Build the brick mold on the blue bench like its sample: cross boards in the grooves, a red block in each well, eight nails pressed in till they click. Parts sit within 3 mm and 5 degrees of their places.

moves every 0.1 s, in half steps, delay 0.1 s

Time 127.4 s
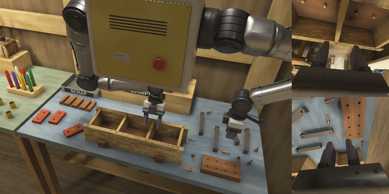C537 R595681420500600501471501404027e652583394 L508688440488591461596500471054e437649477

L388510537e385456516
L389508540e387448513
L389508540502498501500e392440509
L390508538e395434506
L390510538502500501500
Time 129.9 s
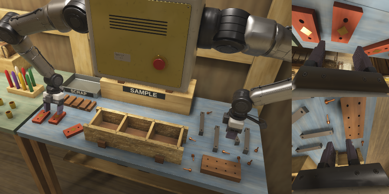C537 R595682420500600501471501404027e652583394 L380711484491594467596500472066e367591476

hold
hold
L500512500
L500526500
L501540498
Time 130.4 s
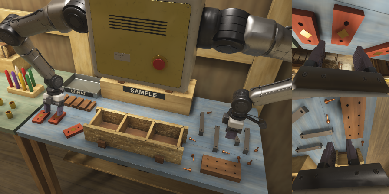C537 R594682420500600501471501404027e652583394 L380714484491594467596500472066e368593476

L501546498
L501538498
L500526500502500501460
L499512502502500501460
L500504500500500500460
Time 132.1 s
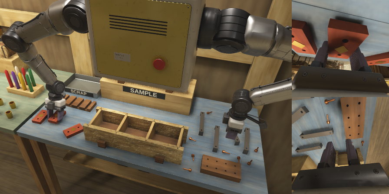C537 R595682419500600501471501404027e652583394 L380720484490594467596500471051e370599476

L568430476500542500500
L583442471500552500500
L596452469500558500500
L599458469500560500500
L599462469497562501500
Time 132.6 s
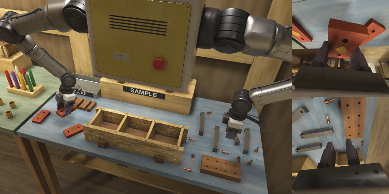C537 R595682420500600501471501404027e652583394 L399703478478594475576501435051e367591476

L599462469497562501500e525544517
L599462469500560500500e531550521
L600462470500560500500
L601464468500562500500
L601470468500562500500
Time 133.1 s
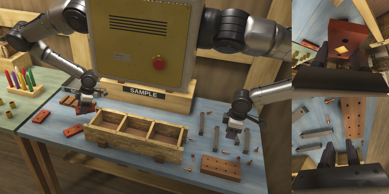C537 R594682420500600501471501404027e652584394 L426692469467594491528500404051e374603480

L600488470500560500500
L594514473499556502500
L572552478499544502500
L546582486500528500500
L519588493e540536496
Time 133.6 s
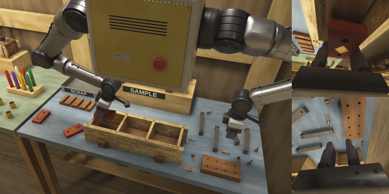C537 R595681420500600501471501404027e652584394 L451693462466594509476500403051e393625484

L504578498
L499554502499500497500
L498532499
L498514499500500500500
L500504500
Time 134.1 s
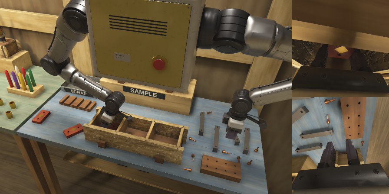C537 R595682419500600501471501404027e652584394 L454711461467594510471500404051e400632482

hold
hold
L499504502
L499510502
L500514500
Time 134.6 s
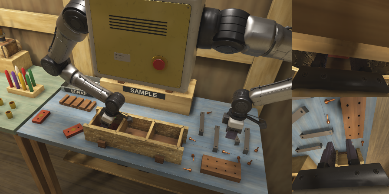C537 R595682420500600501471501404027e652584394 L453712461467594510471500404051e400632482

L501516498
L501516498
L500514500
L500512500
L500510500
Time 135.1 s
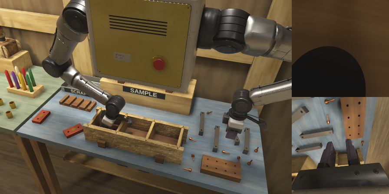C537 R595682420500600501471501404027e652584394 L454716461467594510471500404051e402633481

L500506500
hold
hold
L500502500500500500510
hold
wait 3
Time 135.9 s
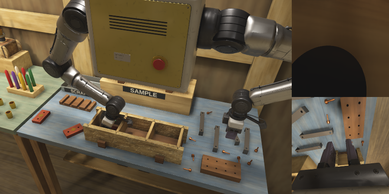C537 R594682420500600501471501404027e652584394 L454717461467594510471500404057e402634481

hold
L500492500
L500478500
L497454501
L493424503500498500500
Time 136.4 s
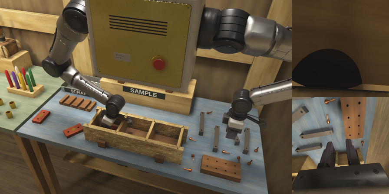C537 R595682419500600501471501404027e652584394 L454714461467594510471500404061e401633481

L478410505500490500500
L453414511500478500500e440440510
L426438518500466500500
L405468524500456500500
L394496524500450500505
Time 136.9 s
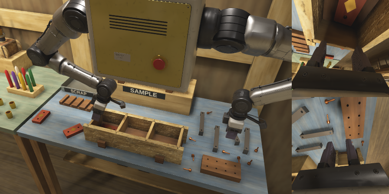C537 R595682420500600501471501404027e652583394 L442694464466594504490500401061e388620483

L394510524500450500500
L395518527500450500500
L396520525500450500500
L396520525500450500500
L396520525500450500500
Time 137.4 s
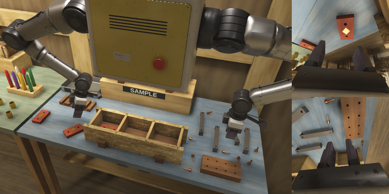C537 R595682420500600501471501404027e652583394 L413698471468594488536500407066e371598477

L397520526500450500500
L397518526500452500500
L397518526500452500500
L397520526500450500500
L400520526500450500500
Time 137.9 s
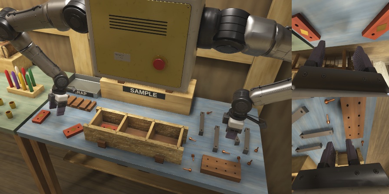C537 R594682420500600501471501404027e652583394 L385703478477594474575500433066e365586474

L397520526500450500500
L407522525500456500500
L424524521502462501500
L445522513502472501500
L467520508500484500500
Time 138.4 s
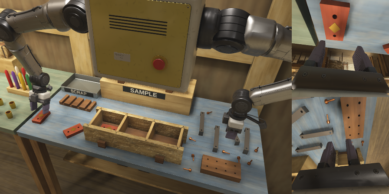C537 R595682420500600501471501404027e652583394 L360709484489594468595500469066e365587474

L484514504500492500500
hold
hold
hold
L500512500e506512509
L500526500
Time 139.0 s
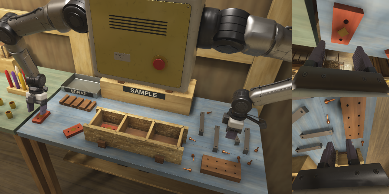C537 R595682420500600501471501404027e652583394 L357712485491594468597500474066e366591474

L503540499
L501548498497500501500
L501540498
L502526501500500500460
L500512500502500501460
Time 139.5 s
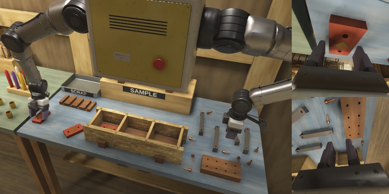C537 R595682419500600501471501404027e652583394 L357722485491594466597500474066e371601475

L500504500502500501460
L500500500500500500500
hold
hold
hold
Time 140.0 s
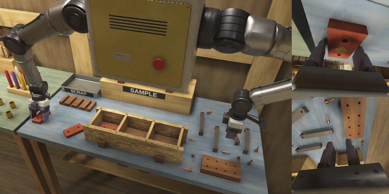C537 R595682420500600501471501404027e652583394 L357723485491594467597500474066e372603475

L500500500500500500460
L500500500500500500460
L500500500500500500490
L498496499500500500490
L498484499500500500490
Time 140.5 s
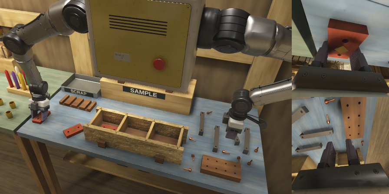C537 R595682420500600501471501404027e652583394 L357723485491594467597500474051e372603475

L499464502
L499434502
L500408500
L504400500500502500500
L516410496498506499500
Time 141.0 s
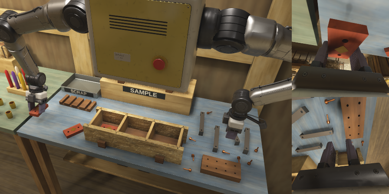C537 R594682420500600501471501404027e652583394 L357707485490594467597501474051e366589474

L548438487498516499500
L576464479500526500500
L598486473500534500500
L607494471498538499500
L609496471498538499500
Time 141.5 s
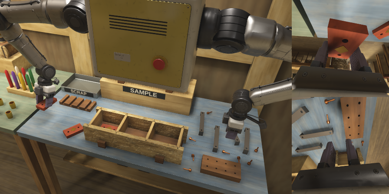C537 R595682420500600501471501404027e652583394 L375695480483594470588501453051e362575472

L608496470500538500500
L608496470500538500500
L609496471500538500500
L609496471500538500500e524562519
L609498471498538499500e532570524
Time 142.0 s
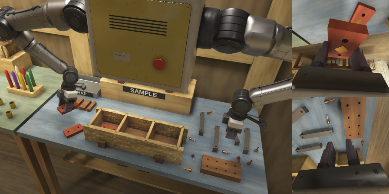C537 R594682420500600501471501404027e652583394 L405693472474594477566501425051e365585474

L608496472498538499500
L609496471500538500500
L609496471500538500500
L609496471500538500500
L608496472500538500500
